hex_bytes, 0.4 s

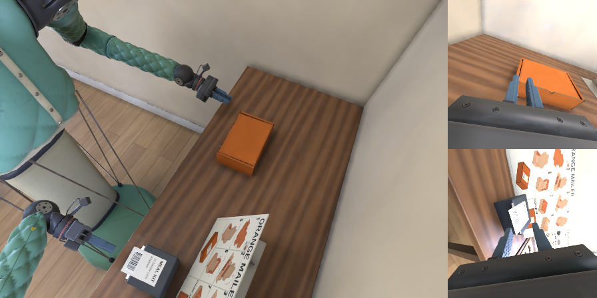R -309 817 160, 86 39 -33, 36 -92 -14, 41. L 42 813 755, 89 26 -38, -38 -7 -92, 16. Base. Camera 1801, 3 85 53, 100 -3 0

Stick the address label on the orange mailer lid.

7BD77986A7E57FE7FCA0C801804801800800800DB6800800800
